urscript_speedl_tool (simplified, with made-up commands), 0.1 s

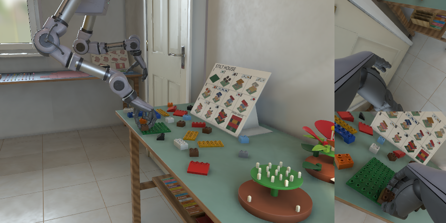R -101 396 1232, 0 100 1, 96 0 29, 25, tips 15 27 124, 22 67 125, 5 67 125, -12 43 56, -28 40 51. L -209 277 1929, -50 85 20, -87 -48 -14, 96, tips 15 12 123, 26 -105 124, 5 -106 125, -16 -106 122, -39 -101 104. Base. Camera 428, 0 26 97, 100 0 0

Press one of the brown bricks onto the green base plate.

right: speedl(in_tool([-0.002, 0.002, 0.019, 0.00, 0.00, 0.00]), a=5)
right: rq_move(228)
right: set_thumb([0.000, 0.000, 0.000])
right: set_index([0.000, 0.000, 0.000])
right: set_middle([0.000, 0.000, 0.000])
right: set_ring([0.000, 0.000, 0.000])
right: set_little([0.000, 0.000, 0.000])
left: speedl(in_tool([0.000, 0.000, 0.000, 0.00, 0.00, 0.00]), a=5)
left: rq_move(0)
left: set_thumb([0.000, 0.000, 0.000])
left: set_index([0.000, 0.000, 0.000])
left: set_middle([0.000, 0.000, 0.000])
left: set_ring([0.000, 0.000, 0.000])
left: set_little([0.000, 0.000, 0.000])
set_base([0.000, 0.000, 0.00])
